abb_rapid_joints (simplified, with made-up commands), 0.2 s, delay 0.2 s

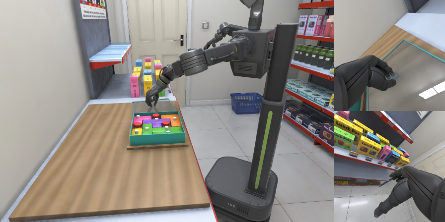R joints 122 92 -107 133 -105 74 -137, 418 -336 242, 0 0 -100, 100 0 0, 81, tips 13 -10 103, 18 89 104, 3 90 105, -11 90 102, -24 88 86. L joints 82 78 -105 120 38 -73 99, 459 388 54, 0 0 -100, -74 -67 0, 7, tips 13 -29 104, 19 -49 105, 5 -49 105, -8 -34 52, -17 -33 47. Torso joints 692. Base. Camera -195 1268 490, 49 -77 -40, -85 -53 -2
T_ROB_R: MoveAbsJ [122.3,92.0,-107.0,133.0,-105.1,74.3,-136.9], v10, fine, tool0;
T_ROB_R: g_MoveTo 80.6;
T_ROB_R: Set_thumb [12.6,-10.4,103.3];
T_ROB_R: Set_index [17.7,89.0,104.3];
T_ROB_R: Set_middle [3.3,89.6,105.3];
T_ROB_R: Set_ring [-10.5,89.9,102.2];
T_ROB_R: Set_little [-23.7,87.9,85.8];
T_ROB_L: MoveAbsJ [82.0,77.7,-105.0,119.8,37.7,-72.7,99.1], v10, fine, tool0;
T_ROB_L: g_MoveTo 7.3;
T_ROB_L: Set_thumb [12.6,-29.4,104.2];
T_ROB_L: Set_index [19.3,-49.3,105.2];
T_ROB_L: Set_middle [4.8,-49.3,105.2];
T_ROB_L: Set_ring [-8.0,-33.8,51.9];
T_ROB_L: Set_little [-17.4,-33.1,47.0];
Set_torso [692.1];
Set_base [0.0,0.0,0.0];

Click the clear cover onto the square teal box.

T_ROB_R: MoveAbsJ [122.3,92.0,-106.9,133.1,-105.1,74.3,-136.9], v10, fine, tool0;
T_ROB_R: Set_thumb [12.5,-10.3,103.3];
T_ROB_L: MoveAbsJ [87.9,86.1,-98.7,125.2,46.2,-77.4,88.3], v200, fine, tool0;
T_ROB_L: g_MoveTo 0.0;
T_ROB_L: Set_thumb [14.1,-43.9,99.2];
T_ROB_L: Set_index [18.1,-41.4,102.4];
T_ROB_L: Set_middle [4.5,-42.6,102.3];
T_ROB_L: Set_ring [-7.9,-33.8,49.3];
T_ROB_L: Set_little [-17.6,-33.1,44.2];
Set_base [0.0,-0.1,0.0];
